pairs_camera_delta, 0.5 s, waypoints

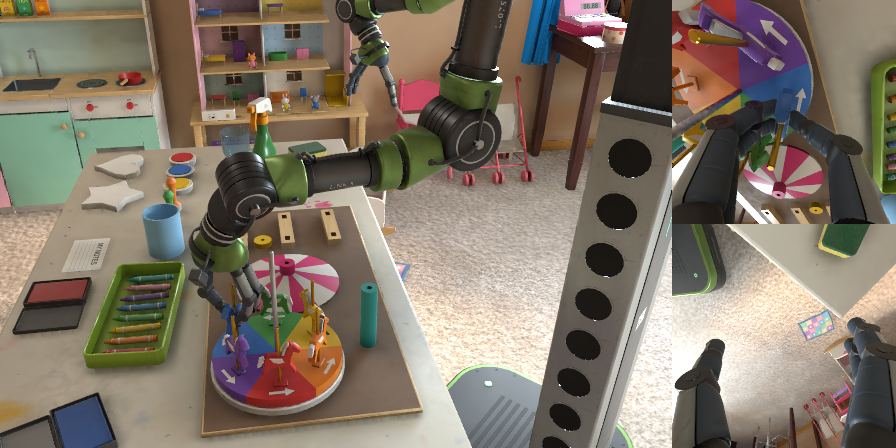R 99 -353 1688, -1 86 51, -76 -33 55, 126, tips 0 -75 146, 12 74 147, -12 74 147. L -163 142 985, 13 88 45, -93 -5 36, 6, tips 0 11 145, 12 -12 146, -12 -13 146. Base. Camera 707, 0 -87 -50

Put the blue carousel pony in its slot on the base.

R: position x=+0 y=+0 z=+0 | L: position x=+0 y=+3 z=+2 rotation rx=+0.0 ry=+0.1 rz=+0.1 grip=-6 thumb thumb_x=+0 thumb_y=-18 thumb_z=-9 index index_x=+0 index_y=+16 index_z=-7 middle middle_x=+0 middle_y=+17 middle_z=-8 | base forward=+0 left=+0 turn_left=+0.0
